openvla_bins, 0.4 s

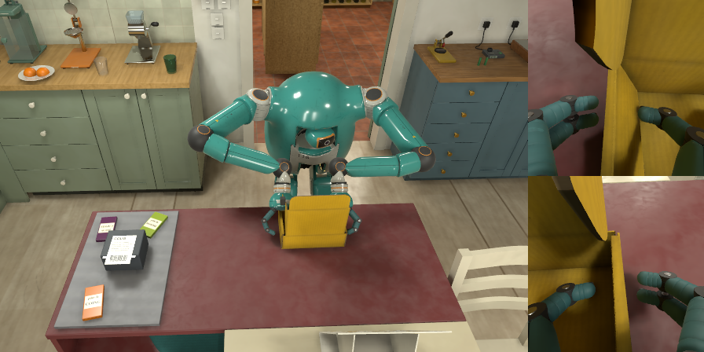R 63 205 1444, 0 99 -11, -100 -1 -4, 48, tips 0 -33 129, 12 32 130, -12 32 130. L 266 204 1450, 2 100 -7, -100 1 -4, 45, tips 0 34 130, 12 -28 130, -12 -28 130. Base. Camera 1113, 0 -76 -64

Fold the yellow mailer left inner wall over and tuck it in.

128 128 128 128 128 128 97 128 128 128 128 128 128 128 128 128 124 132 129 129 128 135 79 128 128 128 128 131 128 128 132 128 128 128 128
